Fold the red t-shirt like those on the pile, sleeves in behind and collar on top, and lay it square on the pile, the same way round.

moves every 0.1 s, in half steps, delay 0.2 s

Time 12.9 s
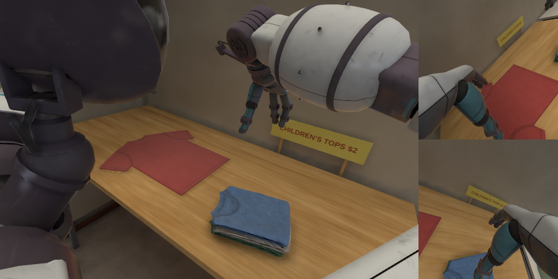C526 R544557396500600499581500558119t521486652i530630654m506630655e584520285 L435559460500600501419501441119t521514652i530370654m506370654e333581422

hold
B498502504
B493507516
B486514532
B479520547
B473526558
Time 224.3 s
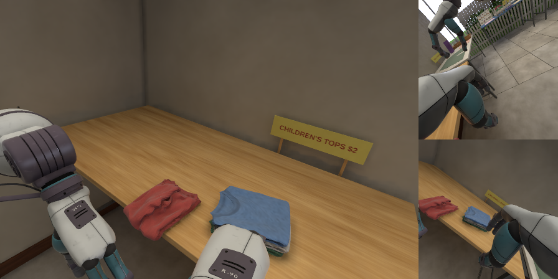C526 R514581294512596524544473585066t521515653i530601654m506601654e518560148 L457609315504600498413505549066t521485653i530399655m506399654e343583395

hold
hold
hold
hold
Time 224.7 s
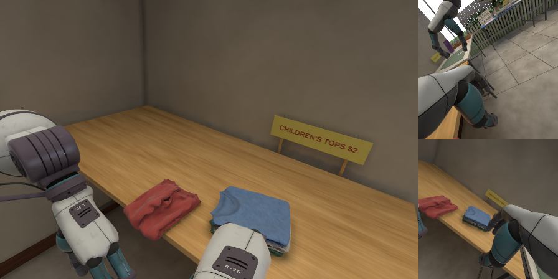C526 R515581296512596523544474586066t521515653i530601654m506601654e518560149 L458609316504600497413505549066t521485653i530399655m506399654e343583395

hold
hold
hold
R499500510 L499496510498496498500
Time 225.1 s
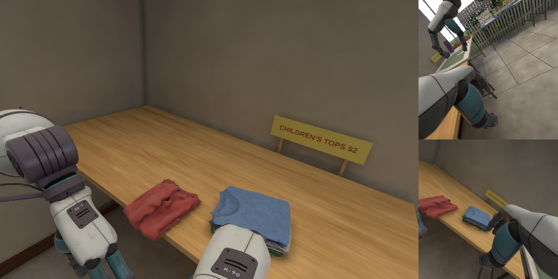C526 R515581295512596524544473586066t521515653i530601654m506601654e518560149 L458609316504600497413505549066t521485653i530399655m506399654e343583395

R500502522502500500500 L498494520498490498500
R499504532504500500500 L497494528496488498500
R497504534 L495492531496486498500
R498504536504500500500 L495492535496484496500
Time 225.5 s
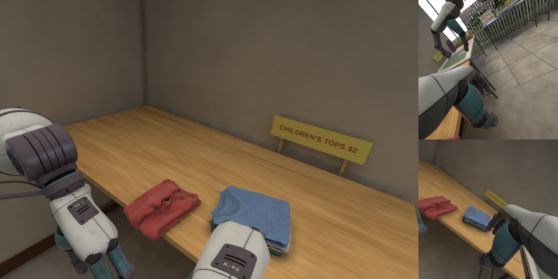C526 R515581297512596524544473585066t521515653i530601654m506601654e519559151 L458608317505600496412506546066t521485653i530399655m506399654e341583395

R496506541506500499500 L494490537495482494500
R496508545506500499500 L494490541495480494500
R495508549506500499500 L494490543493480495500
R495508551506500499500 L493490547493478493500
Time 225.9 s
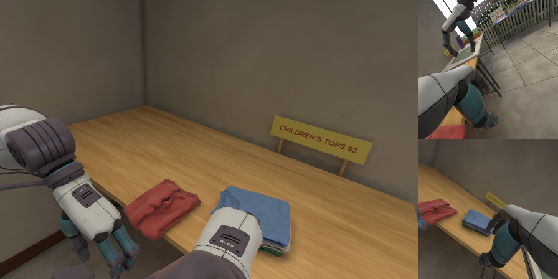C526 R514582305512595527544470585066t521515653i530601654m506601654e523557157 L457607325508599494407510536066t521485653i530399655m506399654e334583395

R493510553508500501500 L493490549493476493500
R489510553508500501500 L491490549495476490500e449500495
R487512552510500499500 L491492549495474490500e445500495
R481514550510500499500e519494546 L491490549495474488500
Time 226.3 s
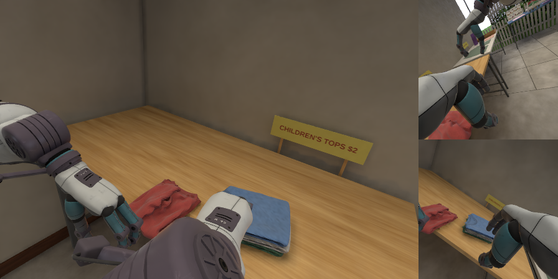C526 R513584316512594531544467583066t521515653i530601654m506601654e528555167 L456604334514599490403516519066t521485653i530399655m506399654e324584395

R477514549510500499500e515492547 L491492547495474488500
R472516545510500501500e515496545 L489496547495472486500
R468518539512500501500e512502541 L489500547494470484500
R459520534514500501500 L488500545496472484500
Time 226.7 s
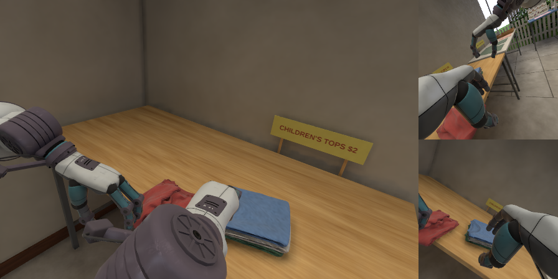C526 R510587328513592538544461581066t521515653i530601654m506601654e532554178 L454602345524597490403524500066t521485653i530399655m506399654e313585393

R453518533514500501500 L486500546496472484500
R449520533514500501500 L486504546498468482500
R443524536516500500500 L484506546500468480500
R439528538518500500500e513524565 L484508546500468478500
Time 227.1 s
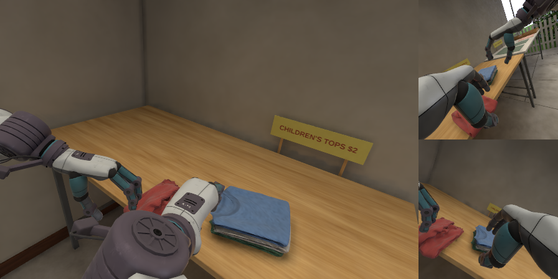C526 R502590336512588546545454577066t521515653i530601654m506601654e535555187 L452601355537593492409534478066t521485653i530399655m506399654e302589390

R440528540518500500500e511526571 L486510546502468478500
R441530538518500500500e509530571 L486510540504470478500
R445532536516500500500 L487512535506472479500
R453532531516500500500 L491512529506474481500
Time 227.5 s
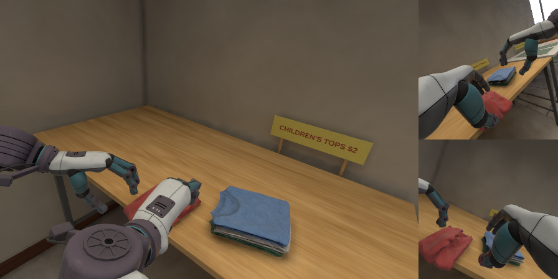C526 R489595345512581557545445570066t521515653i530601654m506601654e538560201 L450602366551586502423547457066t521485653i530399655m506399654e293597385

R459532528514498501500 L492512523508478483500
R468532521514498499500e498538540 L495512515509482485500
R475532515512498497500e497532530 L497512508509484487500
R483532508510498497500 L498516502507486489500
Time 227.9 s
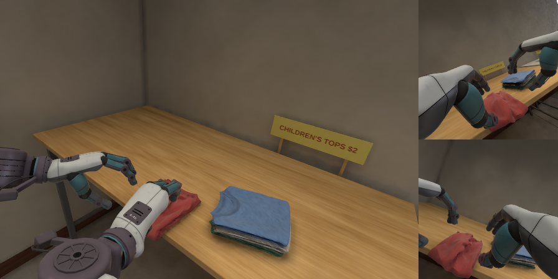C526 R479602352512574566545437563066t521515653i530601654m506601654e538569214 L448604373562577515439559447066t521485653i530399655m506399654e289607379

R488532505508498497500 L500520498507488491500e504536483
R490532501506498497500 L500524496505490493500
R490532499506498499500 L499528494505492493500
R490532499506498499500 L499530494505492493500
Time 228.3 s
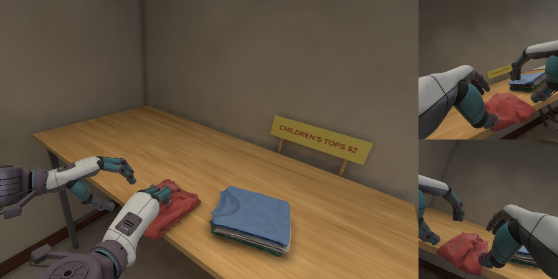C526 R475608355512569571542431559066t521515653i530601654m506601654e538575219 L447607374566571526450567444066t521485653i530399655m506399654e289615375

R490530499506498497500e496522504 L499532494506494495500
R492530497e496518504 L499532494506494495500
R491528495504500500500e496518502 L497534494
R493526495504500500500 L497532492502496498500
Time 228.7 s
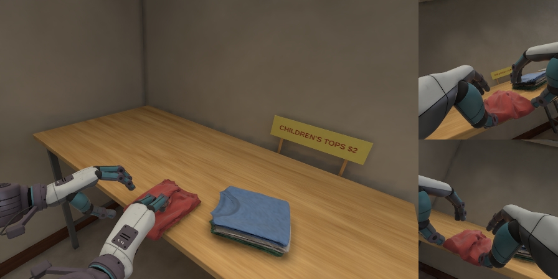C526 R473615355512566574541428557066t521515653i530601654m506601654e537581220 L447613373567567532456571444066t521485653i530399655m506399654e290623370

R494524497 L497528492504498498500
R496524496502500498500 L497528492504498498500
R496520496 L497526494
R498518496 L499522494e495510492
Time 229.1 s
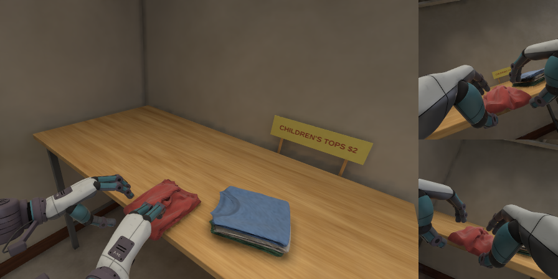C526 R471620354513564576540427555066t521515653i530601654m506601654e536585220 L447619372568564535459573445066t521485653i530399655m506399654e288628366

R498514496 L497518494502500498500e495506494
R498510498 L498510496e498504496
L500504498500500500500e500502498
R500500500
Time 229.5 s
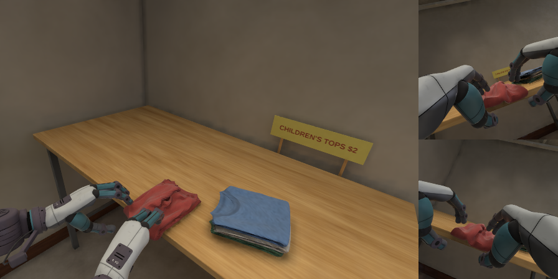C526 R470624353513563576539426555066t521515653i530601654m506601654e535588220 L446624371569563537461574446066t521485653i530399655m506399654e287631363

hold
R500500500502500500500t500499500i500501500m500501500 Lt500501500i500499500m500499500
R502502502t500495500i500505500m500505500 L500502502t500505500i500495500m500495500
R502506504502498498500t500493500i500507500m500507500 L502504504502500498500t500507500i500493500m500493500
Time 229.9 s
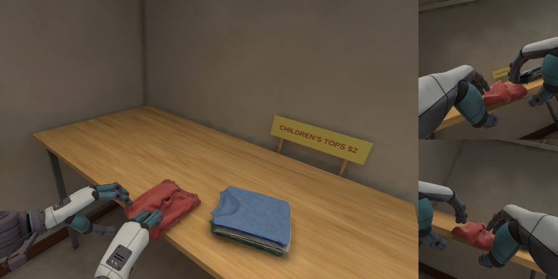C526 R470625353513563576539426555066t521515653i530601654m506601654e535589220 L446625371569563537461574446066t521485653i530399655m506399654e287632363

R505508506504498498500 L506506503504500498500
R505510506506500497500 L509510505506500497500
R507510507506500495500e497506506 L509512507506500495500
R507510511506500495500e499504508 L509512509506500495500
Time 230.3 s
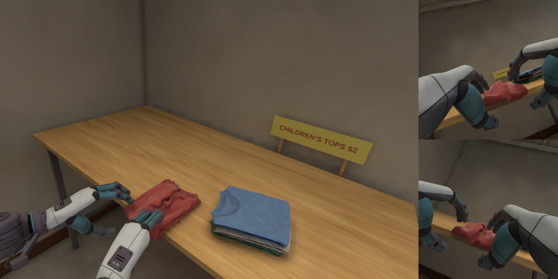C526 R471625354513562578538425553078t521509653i530607655m506607654e535590220 L447625371569562537462575447078t521491653i530392655m505392654e287632362

R509508513508500495500e499506506 L509508509506500495500
R509508513508500495500 L511508511506500495500
R512506515506500497500 L511506513506500495500
R512506515506500497500 L511506513506500495500
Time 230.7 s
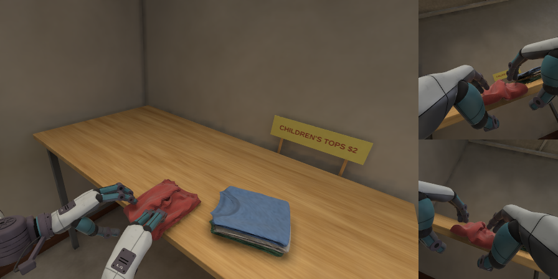C526 R472627356515557580535421550080t521508653i530608654m506608654e535591221 L449627373571558540464579450080t521492653i530392655m505392654e288635360

R512504515506500495500 L512504515506500495500
R512502515506500495500 L512502515506500495500
R512500517504500498500 L512502515
R512502517504500498500 L511502513504500498500e510502503
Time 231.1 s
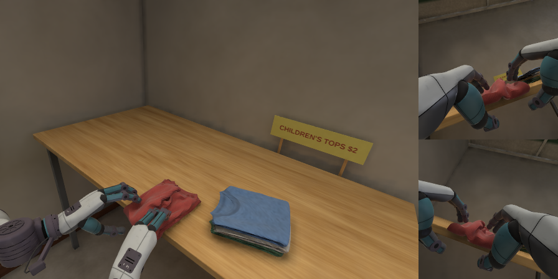C526 R475628360517553583533418546080t521508653i530608654m506608654e534593222 L452628376573554542466582454080t521492653i530392655m505392654e289638359

R512502515504500498500 L509500511504500498500
R509502511e501496508 L507502511
R507500509502500500500 L507500509502500498500
R505498508 L505500508
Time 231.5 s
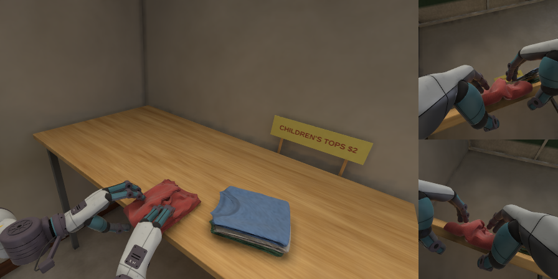C526 R478629363518551584531416544080t521508653i530608654m506608654e534594223 L454628379574551544468584456080t521492653i530392655m505392654e291638359

R503500506
L502500502
hold
L500500500
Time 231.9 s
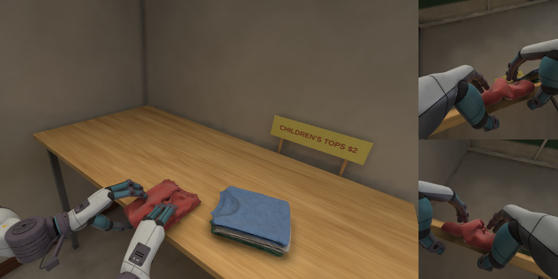C526 R479628365518550585531415543080t521508653i530608654m506608654e534593224 L455628381574550544469585457080t521492653i530392655m505392654e292639359

hold
hold
hold
L500500498
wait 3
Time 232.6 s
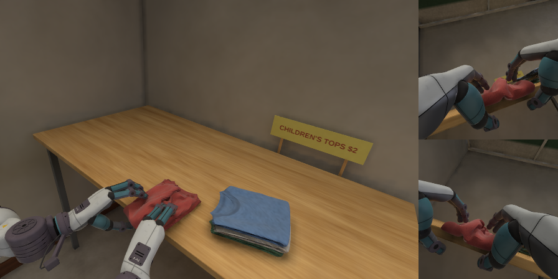C526 R479628365518550585531415543080t521508653i530608654m506608654e534593224 L455628381574550544469585457080t521492653i530392655m505392654e292639359

Rt500502500i500498500m500499500 Lt500499500i500501500m500501500
Rt500506500i500495500m500496500 Lt500495500i500505500m500505500
R500500498i500495500m500495500 L498498500
Rt500505500i500495500m500495500 Lt500496500i500505500m500505500
R500500500502500498500t500504500i500495500m500495500 Lt500496500i500505500m500505500
Rt500504500i500495500m500495500 Li500505500m500505500
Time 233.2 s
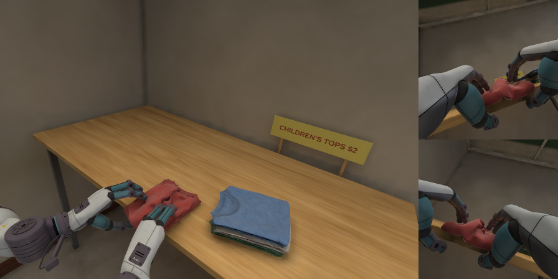C526 R479628365518550585531415543070t521513653i530603654m506604654e534593224 L455628381574550544469585457071t521488653i530396655m506396654e292639359

R500500500500500500500t500504500i500495500m500495500 Lt500496500i500505500m500505500
Rt500504500i500495500m500495500 Lt500496500i500505500m500505500
Rt500504500i500495500m500495500 Lt500496500i500505500m500505500
Rt500504500i500495500m500495500 Lt500496500i500505500m500505500
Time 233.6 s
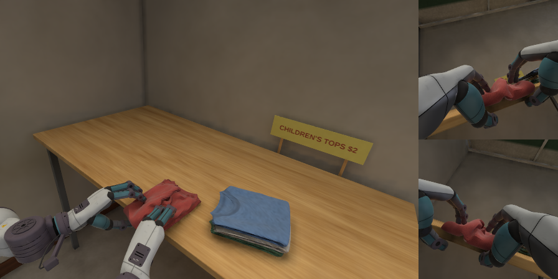C526 R479628365518549585531415543060t521518653i530597655m506598654e534594224 L455628381574550544469585457061t521484653i530402655m506402654e292639359

Rt500504500i500495500m500495500 Lt500496500i500505500m500505500
Rt500504500i500495500m500495500 Lt500496500i500505500m500505500
Rt500504500i500495500m500495500 Lt500496500i500505500m500505500
Rt500499500i500495500m500495500 Lt500495500i500505500m500505500
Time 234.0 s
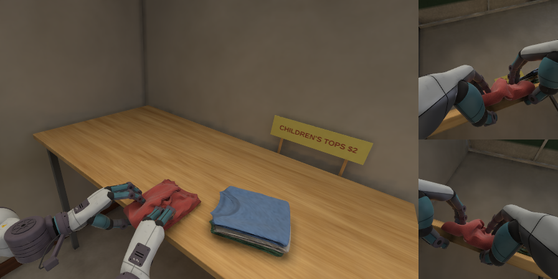C526 R479628365518549585531415543049t521522653i530591655m506592654e534594224 L455628381574550544469585457050t522479653i529409655m506409654e292639359

Ri500495500m500495500 Lt500495500i500505500m500505500
Ri500495500m500495500 Lt500495500i500505500m500505500
Ri500495500m500495500 Lt500495500i500505500m500505500
Ri500495500m500495500 Lt500495500i500505500m500505500
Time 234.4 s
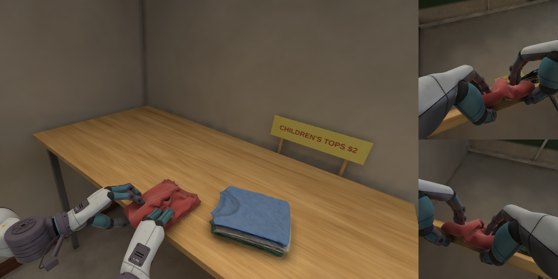C526 R479628365518549585531415543042t521522653i530584655m506585654e534594224 L455628380574550544469585457038t522474654i529415655m506415654e292639359

Ri500495500m500495500 Lt500495500i500505500m500505500
Ri500495500m500495500 Lt500494500i500505500m500505500
Ri500495500m500495500 Lt500494500i500505500m500505500
Ri500495500m500494500 Lt499499500i500506500m500506500
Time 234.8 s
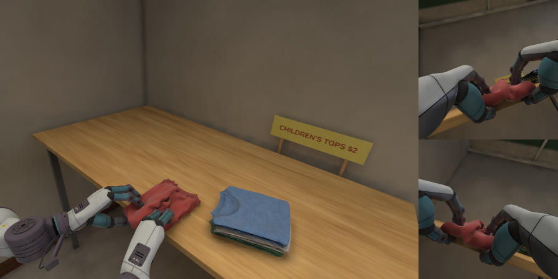C526 R479628365518549585531415543037t521522653i530578655m506580655e534594224 L455628381574550544469585457027t522468654i529421655m506420655e292639359

Ri500495500m500494500 Li500506500m500506500
Ri500495500m500494499 Li500506499m500507499
Ri500494500m500493499 Li500507500m500508499
Ri500494500m500493499 Li500507500m500503499
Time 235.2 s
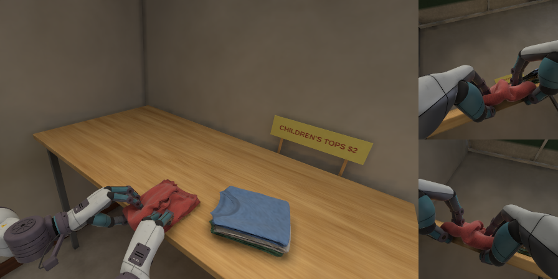C526 R479628365518549585531415543032t521522653i530572655m506575655e534594224 L455628380574550544469585457021t522467654i529426655m506425656e292639359

Ri500493500m500498499 Li500507499
Ri500492499 Li500508498
Rt500507499i500494498m500496498 Lt501490498i500508497m501506498
Rt501519497i499489495m501492497
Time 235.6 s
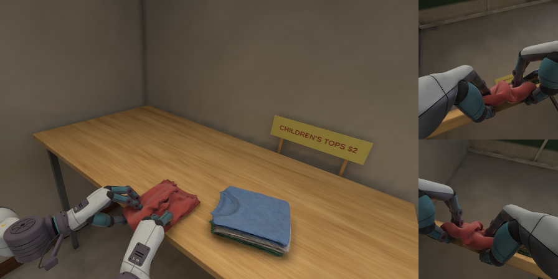C526 R479628365518549585530415542028t521522653i530567656m505573656e534594224 L455627380575550544469585457018t521467654i530430656m505426656e292639359

Rt502525495i499485493m501489496
Rt501517497i499489495m501492497 L502508502
Rt501518497i499489496m500492498
Rt501519496i499488496m500492497 L502508502i500507498
R500506500t502521496i499486496m500490497 L502506500
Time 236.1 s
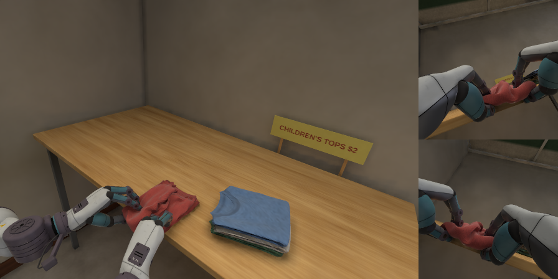C526 R479628364518549585530415542019t521527653i530563654m506569654e534594224 L455627380575550544469585457013t522463653i530432655m506428655e292639359

R500506498t502523495i499485494m501489496 L500506500t500494499m500505498
R498504496t502525495i499484494 L500506498
R498504496t502526494m501488496 L500506496500498500500
R495504494t502527493i499484493m501487495 L497506494
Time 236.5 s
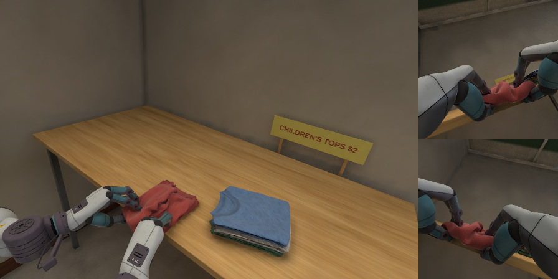C526 R478628364519548586530414542017t521528654i530562655m506569656e534594224 L455627380575550544469585457010t522461653i530432655m506428655e292639359

R493502493t502529493i498483493m501486495 L497504494t500496499i499508498
R493504491i497484493 L497504494t500495499i499509497m500506498
R498508496t501518495i495487494 L498504496t500494498
R498508496t501519495m500488495 L498504496t500493498i500510497m500505498
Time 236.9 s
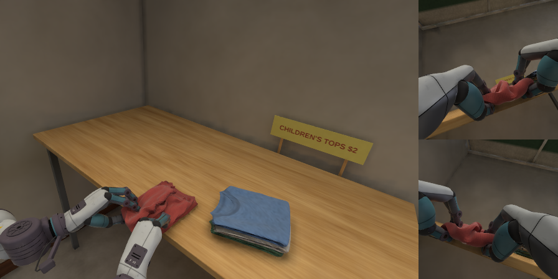C526 R478627363519548586530414542005t523537652i536559654m507565656e534594223 L454627379574549545470585457008t522460653i530432656m506430655e292640358

R495506494t501520494i496485493 L497504494t500492498m500505498
R495506494t502521494m500487494 L497504494t500491498i499511496m500506498
R498506496t502522493i497483493 L498504496500500502500t500490498i499511496
R500506496i499482492m501487493 L500504498t500489497i499512496m501506498
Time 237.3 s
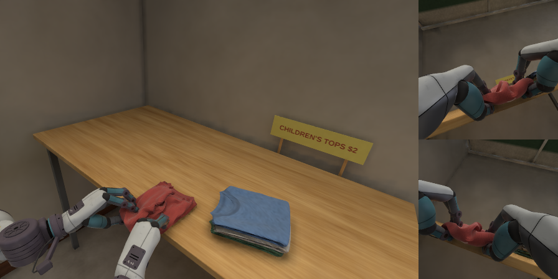C526 R477626362518549585530414542005t521538653i530561654m506565656e534594223 L453627378574549545470585457006t522459652i530433656m506431655e291640358

Rt503524492e500494504 L500502498t501488497i499513496m501506498
R500506498t503525492i500481492m502486493 Lt501487496i499514495m501507497
Rt504526491i501480491 Lt501485496i499515495m500507497
R500504500498502500500i502480491 Lt501484495i500515494m500507497
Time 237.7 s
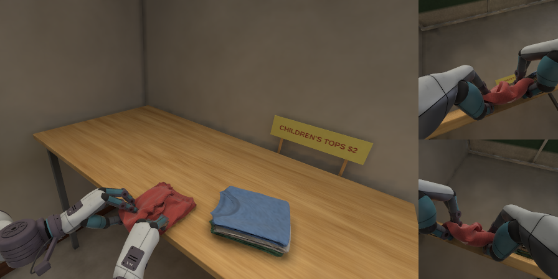C526 R476626361519549585530414542004t520539652i527562654m505565656e534593222 L453626377574549546470585457004t522458653i530435656m506433655e291640358

Lt501483495
L500502502t501482495i499516494m501508497
Lt501481494
Lt501480493i497517493
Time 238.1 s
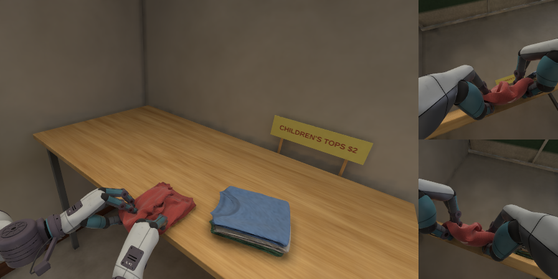C526 R477626361519549585530415542004t521539652i530561654m507565656e534593223 L453626377574549546470585457003t522458653i531435655m506433655e291640358

Lt501478493i498518493m500509496
Lt502477492i499519492
Lt502476492m500509496
Lt501475491i496519492m501510495
Lt501474491
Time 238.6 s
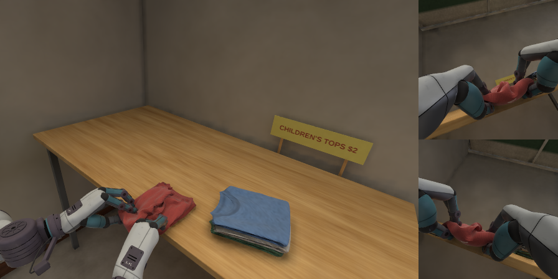C526 R477626361519549585530415542004t521539652i530561654m507565656e534593223 L453626377574549545469585457003t523458653i533436655m505434655e291639358

Lt502473490m501511495
Lt502472490i494519492m501511495
Lt503471489i494520491
Lt503470489i496521491m502511495
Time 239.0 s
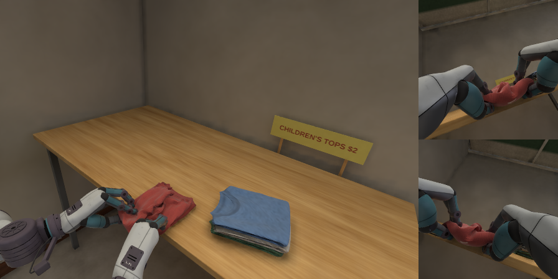C526 R477626361519549585530415542004t521539652i530561654m507565656e534593223 L453626377574550545469585457002t522458653i534438655m505435655e291639358

hold
hold
Lm500512494
hold
